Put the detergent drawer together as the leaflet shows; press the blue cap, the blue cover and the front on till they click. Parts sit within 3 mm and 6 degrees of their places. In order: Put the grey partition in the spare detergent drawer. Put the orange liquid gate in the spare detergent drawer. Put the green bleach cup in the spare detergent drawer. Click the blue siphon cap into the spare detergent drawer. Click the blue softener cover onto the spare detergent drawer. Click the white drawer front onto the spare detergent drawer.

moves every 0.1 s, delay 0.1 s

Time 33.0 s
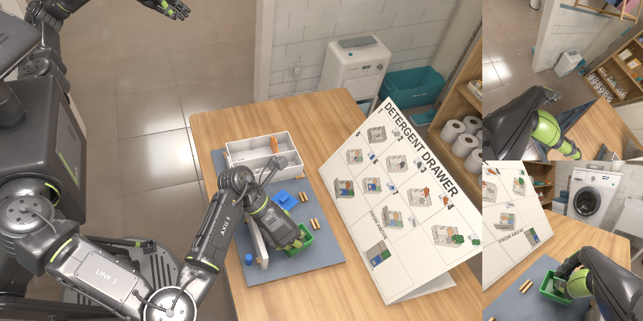C550 R536700358544587523547500412001t515538625i524554626m506554625r490541566l478539560e469669303 L454645520574552458479459411096t515512623i521394624m504394625r487393622l472396602e347650519

R499497499i498493497r500500497l501501497
R499487499i498492497m500492496r500500497
R500475500l501500498
R499463505500501500500r500500497l500500498e508482508
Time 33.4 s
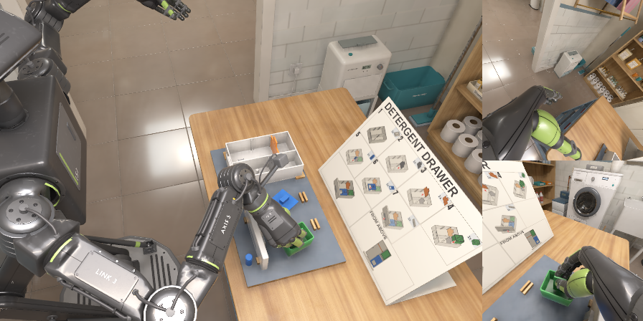C550 R536697358544587523547500412000t515540624i523554625m506554625r490541562l479540556e469668303 L454645519574552458479459411096t515512623i521394624m504394625r487393622l472396602e347650519

R499456512500502500500e512478517
R499461526500503500500r500501497l500500498e515482530
R498472540500505500500e517487545
R498485548499506500500r500501497l500501498e515489552
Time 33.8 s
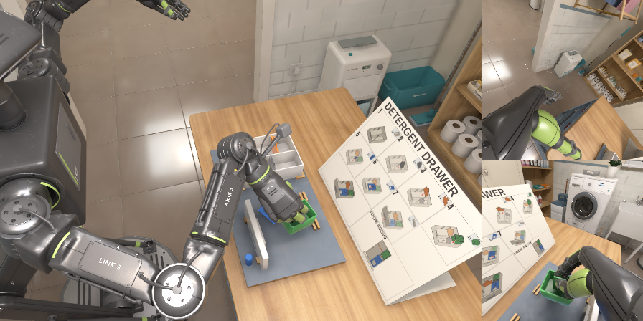C550 R536680367545587522543500410000t515540624i523554625m507554625r490541559l479540554e474661310 L454645519574552458479459411096t515512623i521394624m504394625r487393622l472396602e347650519

R498495551499506500500e511485553
R498498552500506499500e506480553 Le500502500
R497498552500506499500r500501498l500501498e502482557 Le501503500
R497499552500506500500e497483559 Le501502500
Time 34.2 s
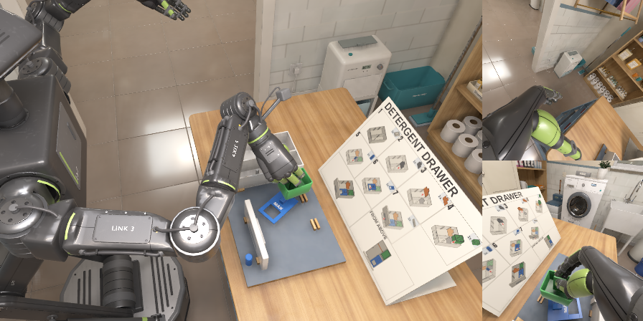C550 R536678390547587517535499406000t515540624i523554625m507554625r490542557l478541552e479654334 L454645520574552458479459411096t515512623i521394624m504394625r487393622l472396602e347650519

R497499551501506500500e492483562
R497500549501506499500e486487560
R497504544500505499500e481489557
R498511528500503500500
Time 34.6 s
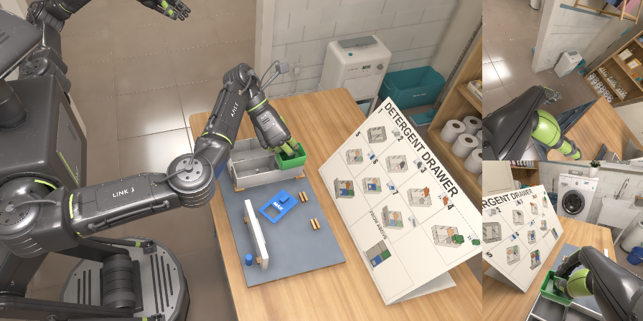C550 R535680416548587511525499403000t515540624i523554625m507554625r490542556l478542551e473646367 L454645520574552458479459411096t515512623i521394624m504394625r487393622l472396602e348651519

R499516512501502500500
R500512502
hold
hold
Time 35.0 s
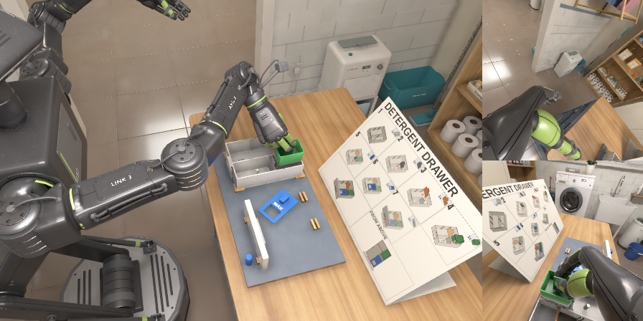C550 R535685419548587511523500403000t515540624i523554625m507554625r490542556l478542551e472648371 L454645519574552458479459411096t515512623i521394624m504394625r487393622l472396602e348651519

hold
hold
R498500500498500499500
R497501500497501498500
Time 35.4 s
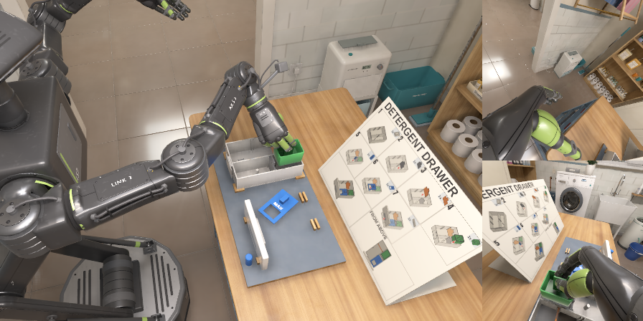C550 R535685419549587511523499403000t515540624i523554625m507554625r490542556l478542551e472648371 L454645520574552458479459411096t515512623i521394624m504394625r487393622l472396602e348651519

R497502500498501498500
R499502498
R499503498
R499503498
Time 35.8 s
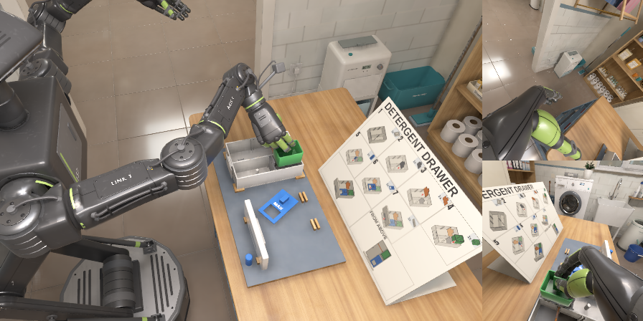C550 R534686419550586508522496403000t515540624i523554625m507554625r490542556l478542551e471649373 L454645520574552458479459411096t515512623i521394624m504394625r487393622l472396602e348651519

R499504498
R499504499
R499504499
R499504499
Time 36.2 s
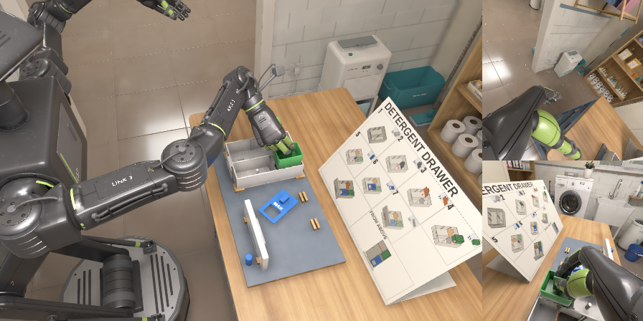C550 R534688420550586508522496403000t515540624i523554625m507554625r490542556l478542551e471650373 L454645520574552458479459411096t515512623i521394624m504394625r487393622l472396602e348651519

R499504498
R499504498
R499504498
R499504499
